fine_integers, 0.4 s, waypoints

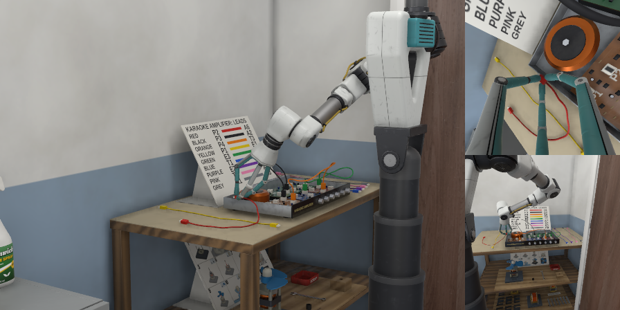R 574 -136 898, 55 2 -84, -84 -2 -55, 11, tips 0 -11 198, 11 6 199, -10 5 199. Base. Camera -606 1649 1345, 55 -82 -15, -83 -56 0
57429,-13646,89765,-19136,18618,-5546,1067,0,-1086,19773,1146,582,19885,-1047,471,19868,0,0,0

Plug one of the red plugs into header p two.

57375,-13924,89165,-18305,17950,-6514,35,0,-1319,19773,658,352,19675,-643,406,19697,11,35,-1
